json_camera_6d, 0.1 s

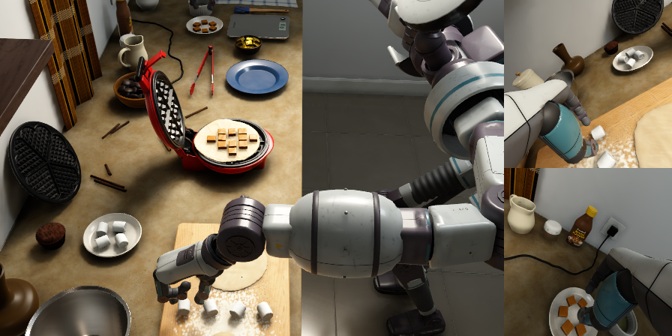R -174 -576 1960, -1 74 68, -98 -12 13, 16, tips 21 33 153, 23 83 155, 8 55 93. L -130 254 1094, 0 74 68, 100 -2 1, 16, tips 21 -33 153, 23 -84 155, 9 -55 92. Camera 999, 0 -74 -67
{"right": {"position": [-0.174, -0.576, 1.960], "rotation": [-0.179, 0.664, -0.726, -0.984, -0.124, 0.128], "gripper": 0.016, "thumb": [0.021, 0.033, 0.153], "index": [0.023, 0.083, 0.155], "middle": [0.008, 0.055, 0.093]}, "left": {"position": [-0.130, 0.254, 1.094], "rotation": [-0.019, -0.675, 0.737, 1.000, -0.016, 0.011], "gripper": 0.016, "thumb": [0.021, -0.033, 0.153], "index": [0.023, -0.084, 0.155], "middle": [0.009, -0.055, 0.092]}}

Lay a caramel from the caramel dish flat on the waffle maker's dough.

{"right": {"position": [-0.173, -0.576, 1.960], "rotation": [-0.179, 0.664, -0.726, -0.984, -0.124, 0.128], "gripper": 0.016, "thumb": [0.021, 0.032, 0.154], "index": [0.023, 0.083, 0.155], "middle": [0.008, 0.055, 0.093]}, "left": {"position": [-0.130, 0.256, 1.096], "rotation": [-0.022, -0.670, 0.742, 1.000, -0.013, 0.018], "gripper": 0.017, "thumb": [0.021, -0.033, 0.153], "index": [0.022, -0.084, 0.154], "middle": [0.009, -0.055, 0.093]}}
